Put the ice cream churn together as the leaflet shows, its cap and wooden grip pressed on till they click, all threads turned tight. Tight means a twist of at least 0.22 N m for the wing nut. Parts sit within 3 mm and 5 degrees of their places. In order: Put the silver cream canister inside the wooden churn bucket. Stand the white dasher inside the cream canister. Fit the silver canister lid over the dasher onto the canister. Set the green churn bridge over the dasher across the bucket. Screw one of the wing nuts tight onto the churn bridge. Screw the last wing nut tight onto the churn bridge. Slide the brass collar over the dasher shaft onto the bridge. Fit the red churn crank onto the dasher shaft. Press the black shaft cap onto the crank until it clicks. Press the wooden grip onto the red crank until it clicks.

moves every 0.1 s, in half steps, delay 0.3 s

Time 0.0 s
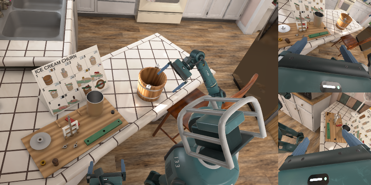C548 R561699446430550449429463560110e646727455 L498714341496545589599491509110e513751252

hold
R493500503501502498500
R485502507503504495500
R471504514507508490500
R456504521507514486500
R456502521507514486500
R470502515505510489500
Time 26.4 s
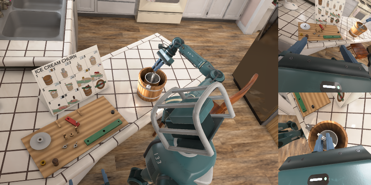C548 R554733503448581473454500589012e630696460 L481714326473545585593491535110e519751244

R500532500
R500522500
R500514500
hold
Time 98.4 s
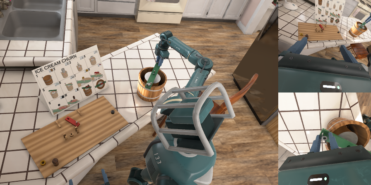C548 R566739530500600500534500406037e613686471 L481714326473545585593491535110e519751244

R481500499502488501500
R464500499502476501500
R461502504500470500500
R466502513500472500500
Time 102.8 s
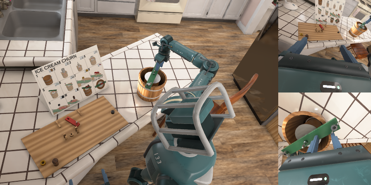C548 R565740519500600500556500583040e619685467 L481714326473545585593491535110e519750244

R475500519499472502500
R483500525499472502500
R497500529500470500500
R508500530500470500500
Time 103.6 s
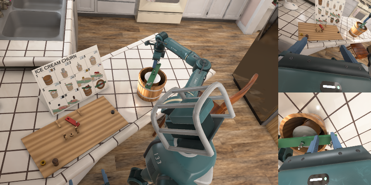C548 R560740527500600500516500599040e612689473 L480714326473545585593491535110e519750244

R546500498501472498500
R542500493500472500500
R531500483500472500500
R524500473500472500500
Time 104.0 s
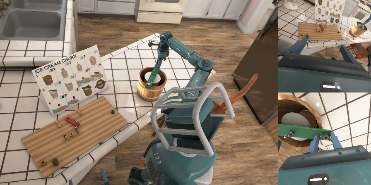C548 R568740529500600500495500600040e616687470 L481714326473545585593491535110e519750244

R513500468500472500500e529504479
R504500466500472500500e519502487
R491500474498472499500e511502491
R479500481498472499500
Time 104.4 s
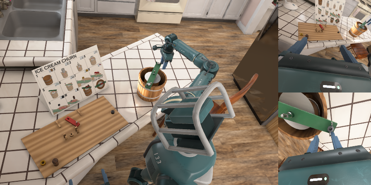C548 R574740524500600501474499597040e622687466 L481714326473545585593491535110e519750244

R471500485500470500500
R470500487500470500500
R471500499499472502500
R475500514499472502500
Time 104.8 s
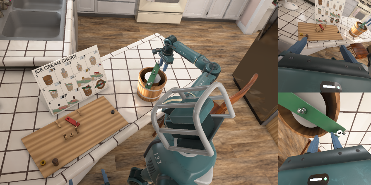C548 R570741519500600501454500589040e623687465 L481714326473545585593491535110e519750244

R477502526500470500500
R483502532500470500500
R496500537500472500500
R513500538500472500500
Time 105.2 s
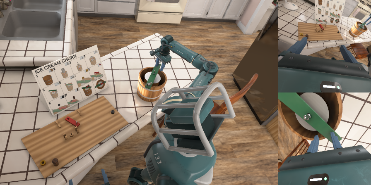C548 R565740521500600500436500577039e618688468 L481714326473545585593491535110e519750244

R523500538502472501500
R526500535502472501500
R531500529501472498500
R531500519501474498500
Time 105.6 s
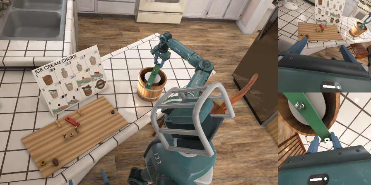C548 R566740529499600500421500561040e614689471 L481714326473545585593491535110e519750244

R520500509500484500500
R509500504500494500500
hold
hold
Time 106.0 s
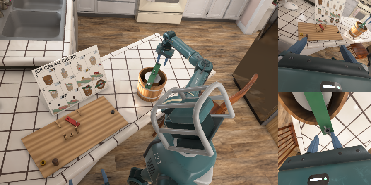C548 R572740533499600500411500546040e614689471 L481714326473545585593491535110e519750244

R501500498
hold
R491500499
R475500497
R468500490e490508508
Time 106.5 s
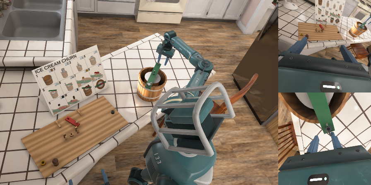C548 R572741533500600500411500546040e614689471 L481714326473545585593491535110e519750244

R472500481e499506502
R482500480e504500498
R494500488e504500498
R498500496
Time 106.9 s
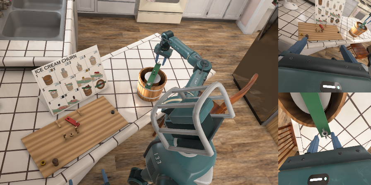C548 R567741531500600500411500546040e613690472 L480714326473545585593491535110e519751244

hold
R500500500500500500460
hold
hold
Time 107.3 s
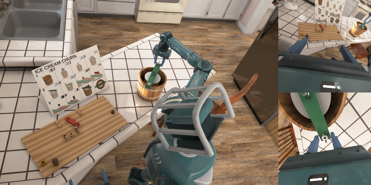C548 R566741530500600500411500546040e613690472 L481714326473545585593491535110e519751244

hold
hold
hold
R500500500500518500500
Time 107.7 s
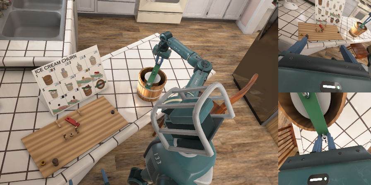C548 R566741530500600500411500546017e613690472 L481714326473545585593491535110e519751244

R500500500500550500500
R500500500500574500500
R500500500500586500500
R500500500500592500500e499500502
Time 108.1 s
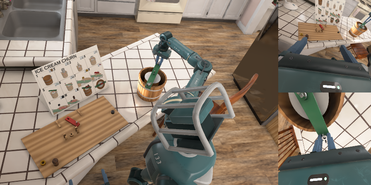C548 R566741530500600500420500560017e613690472 L481714326473545585593491535110e519751244

R500500500500594500500
R500500500500594500500
R500500500500594500500
R500500500500594500500e500500500
